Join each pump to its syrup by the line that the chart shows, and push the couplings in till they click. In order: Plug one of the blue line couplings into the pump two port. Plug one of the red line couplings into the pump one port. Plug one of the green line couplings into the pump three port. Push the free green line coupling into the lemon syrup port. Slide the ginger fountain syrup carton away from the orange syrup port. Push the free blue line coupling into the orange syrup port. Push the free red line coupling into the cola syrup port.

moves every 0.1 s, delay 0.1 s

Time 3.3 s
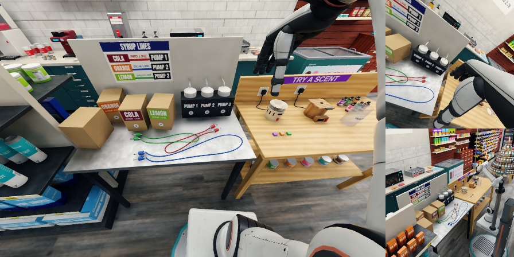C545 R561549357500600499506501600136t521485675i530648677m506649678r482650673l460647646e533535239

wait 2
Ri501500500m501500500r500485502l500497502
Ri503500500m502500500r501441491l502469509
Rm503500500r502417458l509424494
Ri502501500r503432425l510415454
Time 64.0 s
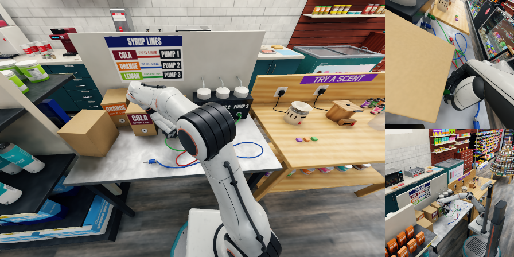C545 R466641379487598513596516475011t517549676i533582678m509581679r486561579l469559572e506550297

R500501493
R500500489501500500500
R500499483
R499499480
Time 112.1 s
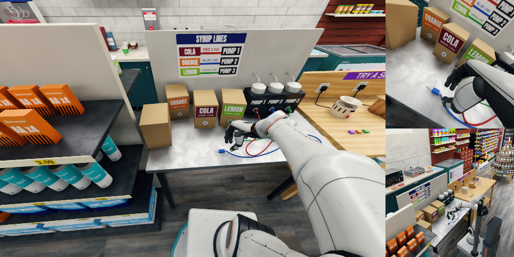C545 R549637355486599498489501599031t521540676i534592678m509592678r486557594l469555585e531536235

hold
hold
R493510501
R487520503500501500500
R486526504
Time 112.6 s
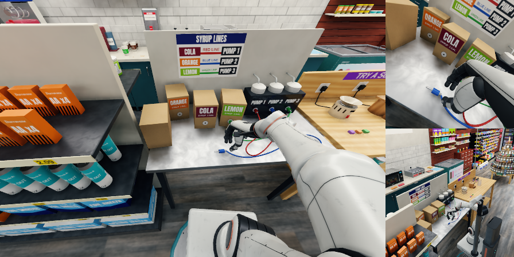C545 R548639355486599498489501599031t521540676i534592678m509592678r486557594l469555585e531536235

R489528503
R494525502
R498519500
R500510499
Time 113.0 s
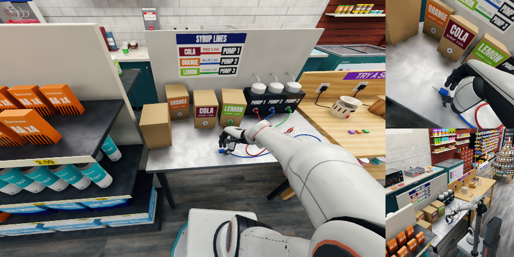C545 R543650357487599497490501599031t521540676i534592678m509592678r486557594l469555585e535534241

hold
hold
Rt500503500i500497500m500499501
R501503499499500501500t500505500i500495500m500496501
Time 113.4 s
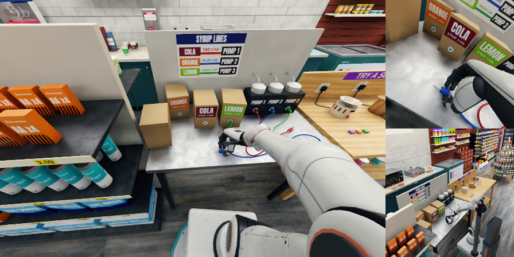C545 R543652357486599498490500599031t521540676i534592678m509592677r486557594l469555585e535534242

Ri500495500
R500502498t500504500i500495500m500496500
Rt500504500i500495500m500495500
R500501499i500495500
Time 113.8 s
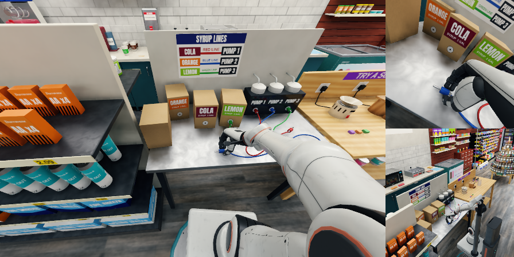C545 R543652357486599498490500599021t521545676i534587678m509589678r486557594l469555585e535534242

Rt500499500i500500499m500496501
R500500499m500496500
Rm500495500
Ri500501500m500495500
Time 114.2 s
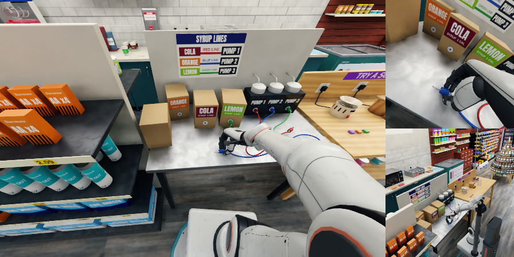C545 R543652357486599498490501599018t521545677i534586678m509583678r486557594l469555585e535534242

Rm500495500
Rt501506499i499499500m499499499
Rt501517495i499494498m499496497r500500496l501501497
Rt502526492i498490497m499491495l501501496
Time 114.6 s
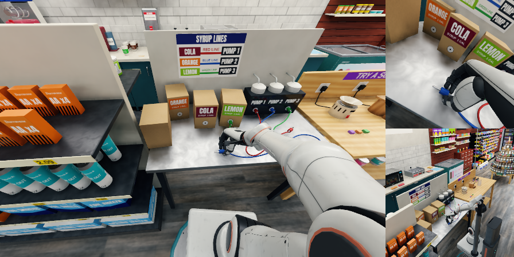C545 R543652357486599498490501599017t521545677i534586678m509579678r486557594l469555585e535534242

Rt502525492i498489497m499489495r500500496
R500498501r500500496l501501496
R499492507499501500500t503524492i498488496m499488495r500500496
R497484514499502500500t503525492r500501496l501501497
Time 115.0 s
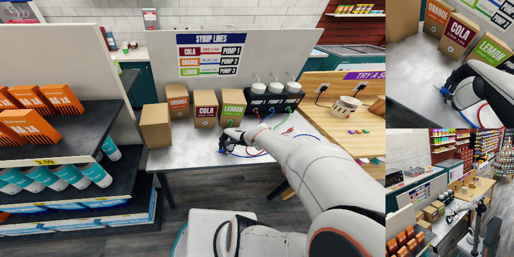C545 R543652357486599497490501599013t521549676i533585678m508580677r486557589l470557580e535534242

R492478520497505500500m500487495r500501496l500501497
R487474524494508500500
R484476523494510500500t503525491i499487496m499487494r499501496l500501497
R482482519495513501500
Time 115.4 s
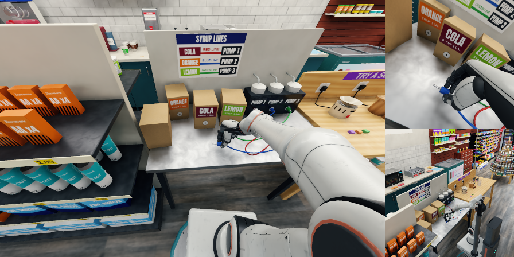C545 R539643365485599493497507600012t522549676i533585678m509580678r486558584l470558576e537534245

R479486517496514501500t502526491i498487496r500501497l500501497
R478489515497515501500m500486494r500502498
R477494512499517501500
R477498509500517500500
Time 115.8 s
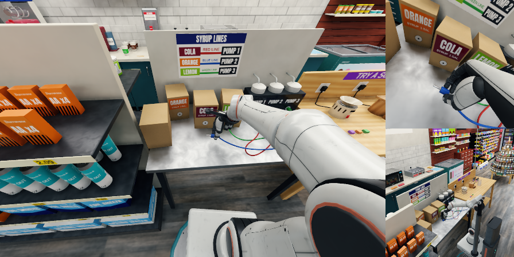C545 R530637373483598490518514597012t521549676i534584678m509580678r486559580l469559573e539533249

R476500508500517500500
R475500509501519500500
R473500509501520500500
R470499509501522500500
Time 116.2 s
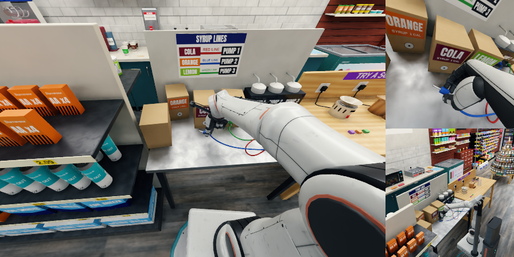C545 R520636377481598495544513589012t521549676i534584678m510580679r486560580l469560572e540533253

R467499509501524499500
R464500510501525499500
R463501511501526499500
R464503512500526499500
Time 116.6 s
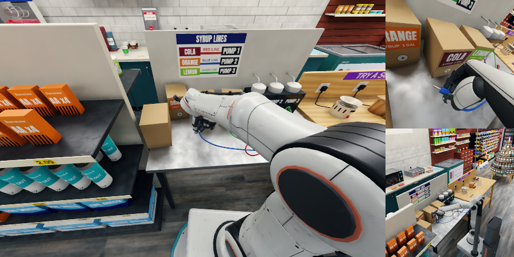C545 R505636382482598504573510568012t521549676i534584678m510580679r486560580l469560572e536533265

R464506513499525499500
R465511518499524500500
R468516523499521500500
R477515524498513500500
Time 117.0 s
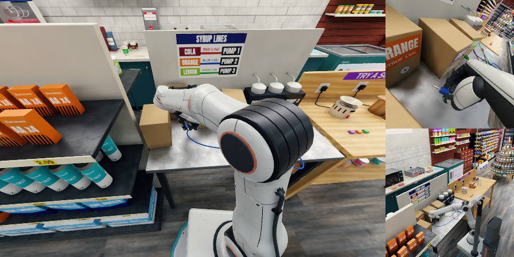C545 R490638389488599512593508535012t521549676i534584678m510580679r486560580l469560572e522539283

R488508523499506501500
R496502514
hold
R501499499
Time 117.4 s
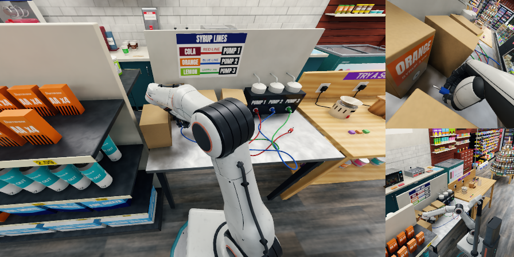C545 R483643399490599512597507522012t521549676i534584678m510580679r486560580l469560572e513547296

hold
hold
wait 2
R501498499
hold
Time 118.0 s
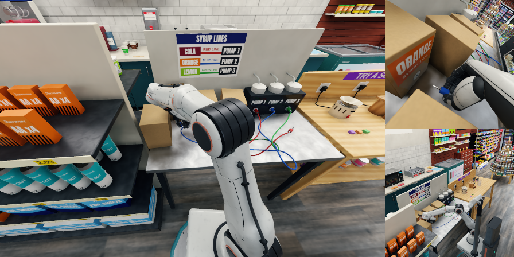C545 R483643399489599512597508523012t521549676i534584678m510580679r486560580l469560572e514547296

hold
hold
R500499508499501500500
R498499517499502500500
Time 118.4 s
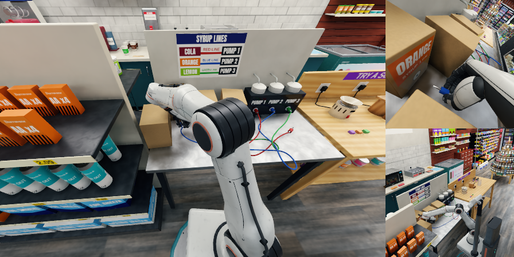C545 R483642399489599512597508523012t521549676i534584678m510580679r486560580l469560572e514547296

R497500523500502500500
R496500525500502500500
R497500521
R498499516
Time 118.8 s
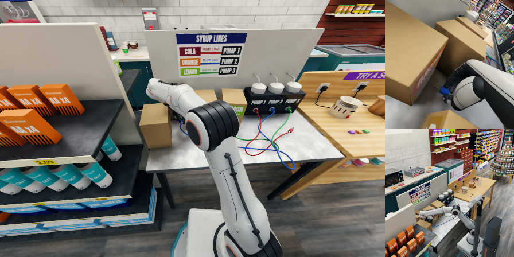C545 R481643410490599511598508520012t521549676i534584678m510580679r486560580l469560572e510553304

R499498510
R499498506
R499498504
R499499504
